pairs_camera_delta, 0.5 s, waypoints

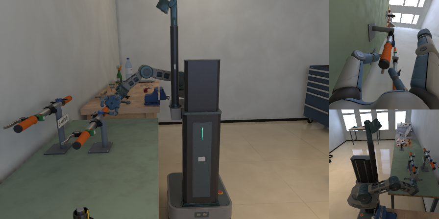R -351 -4 1472, -16 39 -91, -65 -73 -20, 41, tips 0 -31 157, 112 0 148, 0 30 158, -114 0 146. Base. Camera 496, -2 -97 -26

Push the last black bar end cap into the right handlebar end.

position x=+15 y=-24 z=+30 rotation rx=+0.2 ry=+0.3 rz=+0.0 grip=+29 thumb thumb_x=+0 thumb_y=-14 thumb_z=+0 index index_x=+11 index_y=+0 index_z=-9 middle middle_x=+0 middle_y=+15 middle_z=+0 ring ring_x=-10 ring_y=+0 ring_z=-7 | base forward=+0 left=+0 turn_left=+0.0
